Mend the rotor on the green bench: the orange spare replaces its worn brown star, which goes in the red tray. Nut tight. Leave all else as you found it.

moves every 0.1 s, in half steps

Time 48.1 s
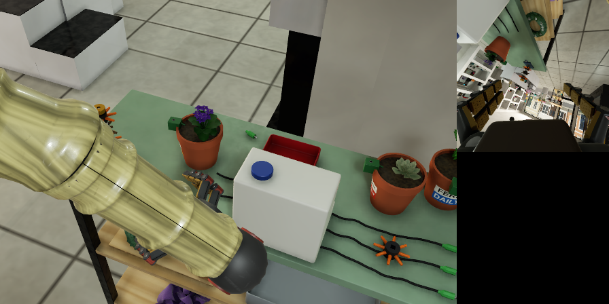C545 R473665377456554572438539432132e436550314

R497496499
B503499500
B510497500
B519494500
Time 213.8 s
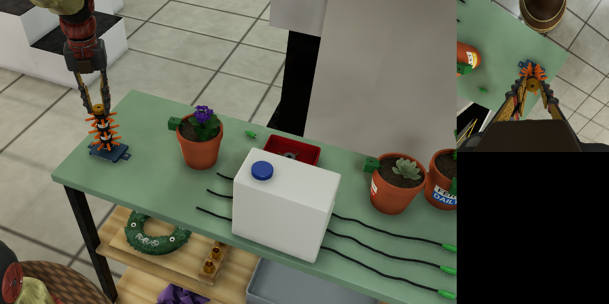C545 R417686479500600500402500482029e414559391

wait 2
R501496496500500500510
R501496496500500500509
hold
R501496496500496500500
R501496496500478500500
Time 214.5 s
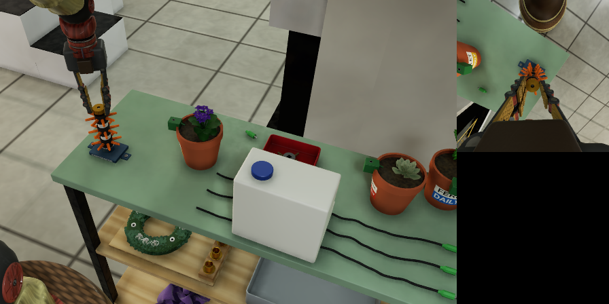C545 R417686479500600500402500481033e414559391

R501496497502454499500
R502498499500426500500
R501496497500406500500
R501496497501396502500
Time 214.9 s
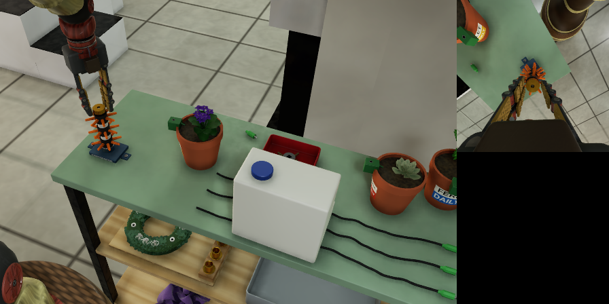C545 R417686479500600500424500435038e414559391

R501496496501394502500
R501496496501394502500
R501496497500394500500
R503496497500394500500
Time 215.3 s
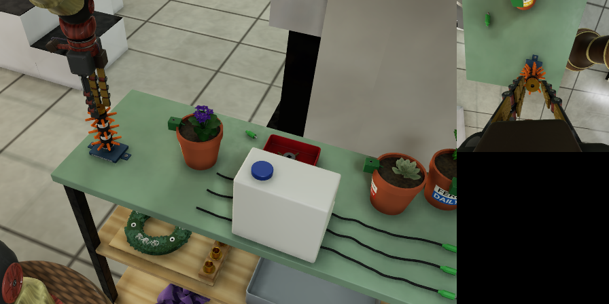C545 R417686479500600500494500400038e414559391

R501496497500394500500
R501496497501394502500
R501496497501396502500
R501496497500396500500
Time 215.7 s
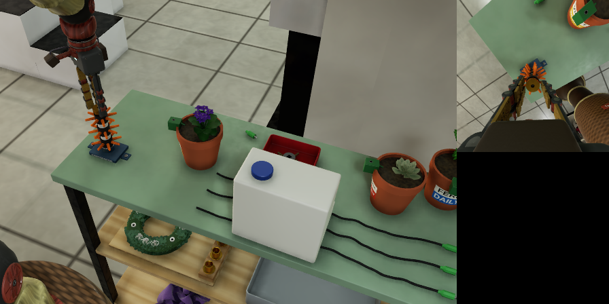C545 R417686479500600500568500426038e415559391

R501496497500394500500
R501496497500394500500
R501498497501394502500
R501498497501394502500
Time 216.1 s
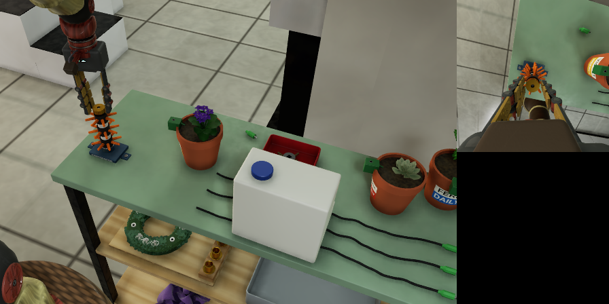C545 R417686479500600500600500498038e414559391

R501496497500394500500
R501496497500394500500
R499496498500394500500
R499496498501394502500
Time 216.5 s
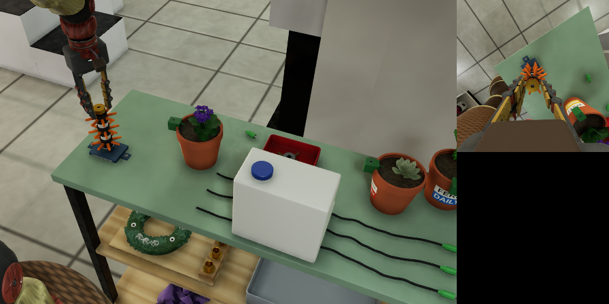C545 R417686480500600500571500570038e414560392

R499496498501394502500
R501496497500396500500
R501496496502396499500
R499496496501394502500
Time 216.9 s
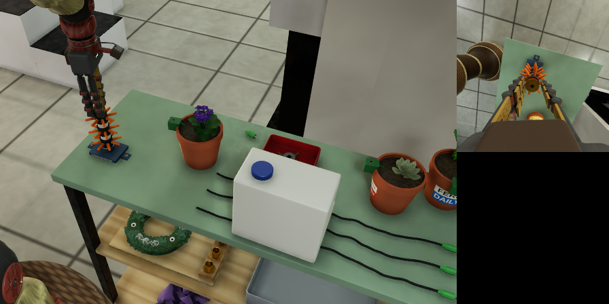C545 R417686480500600500499500600038e414559391

R501496496501394502500
R501496497501394502500
R501498497500402500500
R499496498500438500500
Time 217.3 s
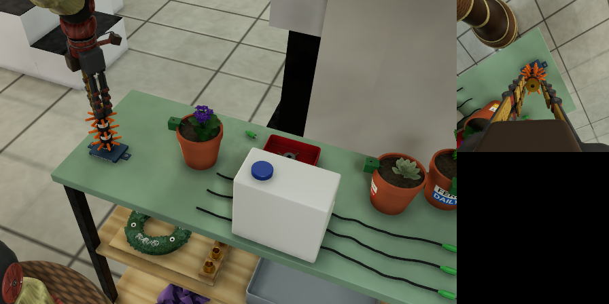C545 R417686480500600500429500570038e414560392

hold
R501496496
hold
hold
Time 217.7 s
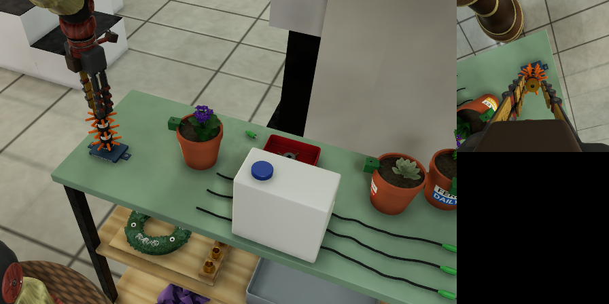C545 R417686479500600500422500563038e414560392

hold
R501496497502500499461
hold
hold
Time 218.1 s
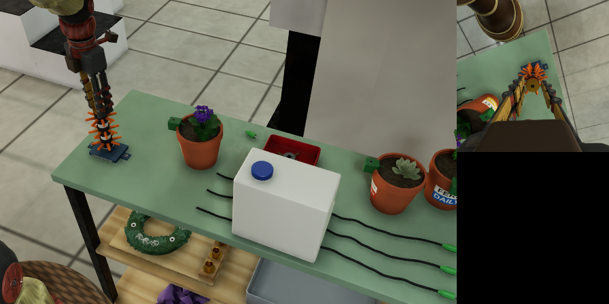C545 R417686479500600500422500563038e414559391

R501496497500504500500
R501496497500520500500
R501496497500544500500
R501496497500572500500
